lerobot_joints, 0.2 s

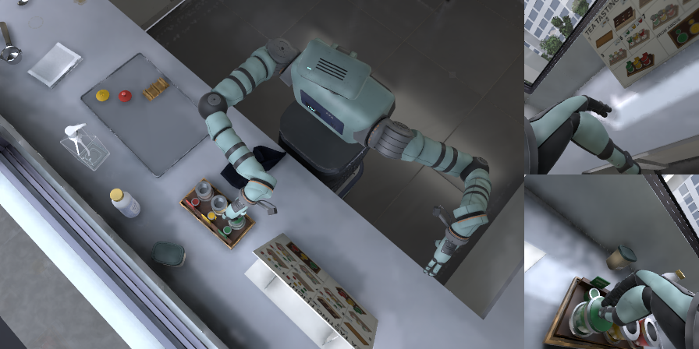R joints 110 28 -80 86 101 -113 139, 572 27 101, 0 0 -100, 94 -35 0, 5, tips 13 28 105, 17 41 104, 3 52 105. L joints -35 57 80 124 118 -109 48, 253 563 144, 0 -1 -100, -94 -34 0, 81, tips 13 10 103, 18 -89 104, 3 -89 105. Torso joints 170. Base. Camera 781 306 1479, -26 -22 -94, -68 73 2
{"right_j1.pos": 110.4, "right_j2.pos": 28.5, "right_j3.pos": -80.0, "right_j4.pos": 86.3, "right_j5.pos": 101.1, "right_j6.pos": -113.4, "right_j7.pos": 139.0, "right_grip.pos": 6, "right_thumb_x.pos": 13.1, "right_thumb_y.pos": 28.4, "right_thumb_z.pos": 104.8, "right_index_x.pos": 17.4, "right_index_y.pos": 40.7, "right_index_z.pos": 103.5, "right_middle_x.pos": 3.0, "right_middle_y.pos": 51.5, "right_middle_z.pos": 105.1, "left_j1.pos": -35.1, "left_j2.pos": 56.8, "left_j3.pos": 80.5, "left_j4.pos": 123.8, "left_j5.pos": 117.6, "left_j6.pos": -109.0, "left_j7.pos": 47.9, "left_grip.pos": 100, "left_thumb_x.pos": 12.7, "left_thumb_y.pos": 10.3, "left_thumb_z.pos": 103.3, "left_index_x.pos": 17.8, "left_index_y.pos": -89.0, "left_index_z.pos": 104.3, "left_middle_x.pos": 3.5, "left_middle_y.pos": -89.5, "left_middle_z.pos": 105.3, "t1.pos": 169.8, "forward.pos": 0.0, "left.pos": 0.0, "turn_left.pos": 0.0}

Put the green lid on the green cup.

{"right_j1.pos": 112.0, "right_j2.pos": 29.4, "right_j3.pos": -79.4, "right_j4.pos": 86.4, "right_j5.pos": 103.1, "right_j6.pos": -114.4, "right_j7.pos": 138.5, "right_grip.pos": 21, "right_thumb_x.pos": 13.1, "right_thumb_y.pos": 21.4, "right_thumb_z.pos": 104.8, "right_index_x.pos": 17.4, "right_index_y.pos": 53.7, "right_index_z.pos": 104.5, "right_middle_x.pos": 3.0, "right_middle_y.pos": 59.5, "right_middle_z.pos": 105.1, "left_j1.pos": -35.1, "left_j2.pos": 56.8, "left_j3.pos": 80.5, "left_j4.pos": 123.8, "left_j5.pos": 117.6, "left_j6.pos": -109.0, "left_j7.pos": 47.9, "left_grip.pos": 100, "left_thumb_x.pos": 12.7, "left_thumb_y.pos": 10.3, "left_thumb_z.pos": 103.3, "left_index_x.pos": 17.8, "left_index_y.pos": -89.0, "left_index_z.pos": 104.3, "left_middle_x.pos": 3.5, "left_middle_y.pos": -89.5, "left_middle_z.pos": 105.3, "t1.pos": 169.9, "forward.pos": 0.0, "left.pos": 0.1, "turn_left.pos": 0.0}
